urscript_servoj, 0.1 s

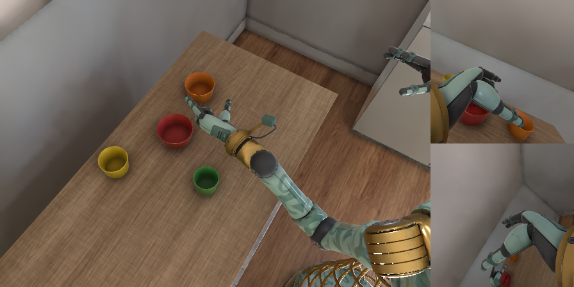R joints 141 17 69 141 19 74 48, 347 84 1182, 30 94 14, 95 -29 -11, 81, tips 13 -10 103, 18 89 104, 3 90 105. L joints 18 1 -146 111 2 39 -121, 495 392 981, 97 -8 -24, -14 -96 -23, 61, tips 13 11 103, 13 -89 104, 5 -36 62. Torso joints 661. Camera 8 517 1682, 47 -14 -87, -23 -97 3
servoj([2.4626, 0.2940, 1.2108, 2.4537, 0.3265, 1.2876, 0.8445]) # right
rq_move(0) # right
set_thumb([0.013, -0.010, 0.103]) # right
set_index([0.018, 0.089, 0.104]) # right
set_middle([0.003, 0.090, 0.105]) # right
servoj([0.3135, 0.0087, -2.5486, 1.9326, 0.0397, 0.6821, -2.1082]) # left
rq_move(63) # left
set_thumb([0.013, 0.011, 0.103]) # left
set_index([0.013, -0.089, 0.104]) # left
set_middle([0.005, -0.036, 0.062]) # left
set_torso([0.661])

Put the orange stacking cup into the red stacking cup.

servoj([2.4639, 0.2918, 1.2128, 2.4553, 0.3274, 1.2897, 0.8449]) # right
servoj([0.5274, -0.0844, -2.4961, 1.8185, -0.1520, 0.8167, -2.2010]) # left
rq_move(64) # left
set_thumb([0.013, 0.010, 0.103]) # left
set_index([0.014, -0.089, 0.104]) # left
